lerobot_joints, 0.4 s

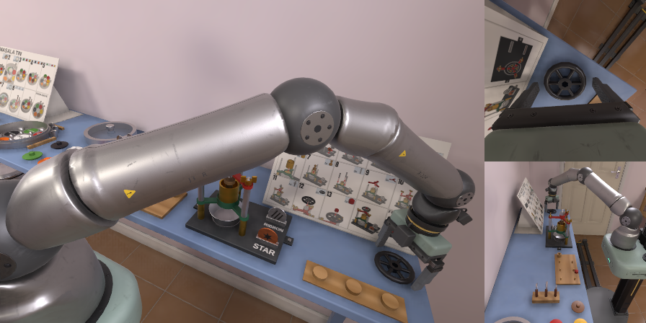R joints 50 63 -6 55 6 62 -2, 464 -546 24, 0 0 -100, -80 -60 0, 107. Torso joints 517. Base. Camera -44 -321 490, 80 31 -51, 41 -91 9
{"j1.pos": 49.6, "j2.pos": 63.5, "j3.pos": -5.9, "j4.pos": 54.8, "j5.pos": 6.0, "j6.pos": 62.1, "j7.pos": -2.0, "grip.pos": 97, "t1.pos": 516.9, "forward.pos": 0.0, "left.pos": 0.0, "turn_left.pos": 0.0}

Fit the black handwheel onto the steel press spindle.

{"j1.pos": 49.5, "j2.pos": 64.3, "j3.pos": -5.8, "j4.pos": 54.9, "j5.pos": 6.0, "j6.pos": 61.0, "j7.pos": -2.0, "grip.pos": 97, "t1.pos": 517.0, "forward.pos": 0.0, "left.pos": 0.1, "turn_left.pos": 0.0}
